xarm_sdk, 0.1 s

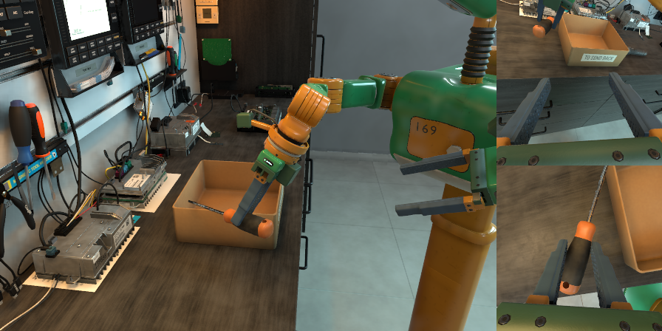R 536 -121 135, 37 -29 -88, -86 -46 -21, 32. L 338 67 204, 34 -83 -43, -79 -51 35, 80. Camera 876 368 519, -53 -73 -43, -81 59 -1
right.set_servo_cartesian([536.0, -120.8, 135.2, -166.7, -24.8, -67.4])
right.set_gripper_position(339)
left.set_servo_cartesian([338.4, 66.6, 203.8, 140.5, -56.2, -22.8])
left.set_gripper_position(850)

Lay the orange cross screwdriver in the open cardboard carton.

right.set_servo_cartesian([527.4, -149.9, 135.1, -165.9, -25.0, -77.5])
right.set_gripper_position(8)
left.set_servo_cartesian([338.3, 66.7, 203.8, 140.7, -56.2, -22.9])
